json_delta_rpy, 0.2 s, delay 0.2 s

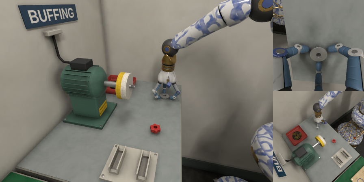R 558 -213 5, 0 0 -100, 94 -35 0, 56, tips 0 -36 137, 31 18 138, -31 18 138. Base. Camera 535 461 427, 21 -83 -51, -97 -25 0

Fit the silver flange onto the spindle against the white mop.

{"arm": {"grip": 0.31, "index": {"index_x": -2.5, "index_y": -1.3, "index_z": -0.2}, "middle": {"middle_x": 2.5, "middle_y": -1.1, "middle_z": -0.2}}}
